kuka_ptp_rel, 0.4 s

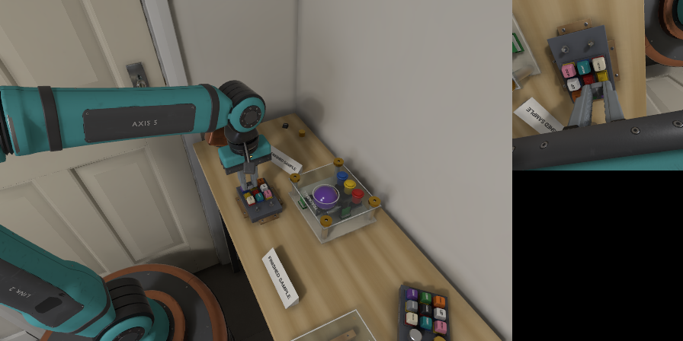R joints 2 -17 126 0 70 -80, 469 -12 61, 0 0 -100, -98 21 0, 16. Camera 212 -483 632, 36 61 -70, 82 -57 -7

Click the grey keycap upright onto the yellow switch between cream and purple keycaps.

PTP_REL {A1 0.20, A2 -0.02, A3 0.72, A4 0.00, A5 -0.69, A6 -0.20}
GRIP(0.3)
